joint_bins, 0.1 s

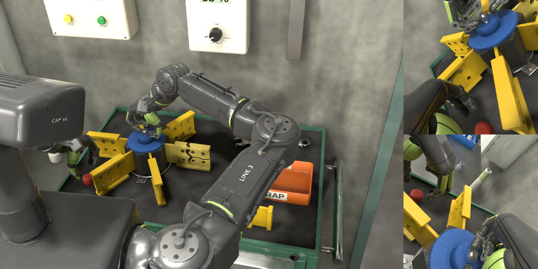R joints 92 26 -85 85 97 -60 -11, 529 1 1065, 1 -1 -100, 37 93 0, 12, tips 18 28 106, 18 66 108, 6 43 69, -10 42 60, -22 41 55. L joints 96 54 -98 131 56 -70 70, 433 148 1017, 1 0 -100, -97 24 -1, 42, tips 15 -18 124, 24 -76 125, 6 -75 125, -10 -40 66, -22 -39 59. Torso joints 458. Base. Camera -324 -349 1762, 77 18 -62, 18 -98 -6

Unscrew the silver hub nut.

134 128 121 140 103 127 179 32 128 128 128 128 128 128 128 128 128 128 128 128 128 128 128 128 128 128 128 128 128 128 112 128 128 128 128 128 128 128 128 128 128 128 128 128 128 128 128 128 128 128
